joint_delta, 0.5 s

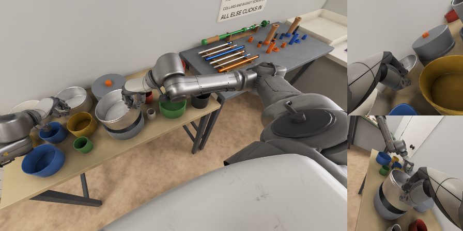R joints 42 55 -54 136 45 -53 29, 518 -63 165, 12 19 -97, 51 83 23, 0, tips 17 40 134, 26 56 136, 7 55 134, -11 58 132. L joints 51 60 -81 90 -5 -12 86, 730 227 60, 32 -18 -93, -80 47 -37, 0, tips 17 -41 134, 24 -57 136, 7 -56 134, -12 -57 132. Torso joints 736. Base. Camera 120 -33 623, 50 -27 -82, -47 -88 0

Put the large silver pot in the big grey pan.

R451486497479452546478500t500520493i496488495m499496498r500496498 L498500503500498500500500t499486495i498509496m500501499r500503499 B500500500
